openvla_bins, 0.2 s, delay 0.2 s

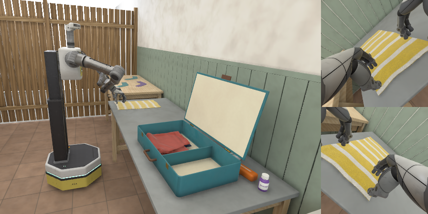R -413 -54 2121, 1 94 33, 87 -17 47, 50, tips 13 18 134, 25 84 136, 7 84 136, -11 84 131. L -474 -108 2283, 2 95 32, -99 7 -15, 49, tips 13 -18 134, 25 -83 135, 7 -83 136, -11 -84 132. Base. Camera 685, 5 -95 -30

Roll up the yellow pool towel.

128 128 128 128 128 128 122 128 128 128 128 128 128 128 128 128 128 128 128 128 128 128 128 128 128 121 128 128 128 128 128 128 128 128 128 128 128 128 128 128 128
